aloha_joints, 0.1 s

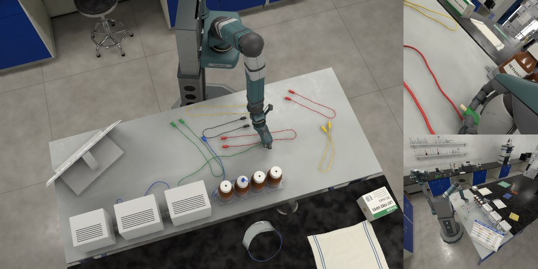R joints 62 46 123 -26 0, 304 -422 6, 0 0 -100, 47 -88 0, 2, tips 18 34 106, 18 59 108, 7 44 64. Torso joints 661. Base. Camera 120 -1260 1943, -6 41 -91, 100 9 -3
[1.077, 0.799, 2.152, -0.458, 0.002, 0.03, 0.018, 0.034, 0.106, 0.018, 0.059, 0.108, 0.007, 0.044, 0.064, 0.661, 0.000, 0.000, 0.000]

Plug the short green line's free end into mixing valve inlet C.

[1.077, 0.770, 2.163, -0.438, 0.002, 0.00, 0.021, 0.054, 0.094, 0.023, 0.039, 0.094, 0.007, 0.045, 0.063, 0.661, 0.000, 0.000, 0.000]
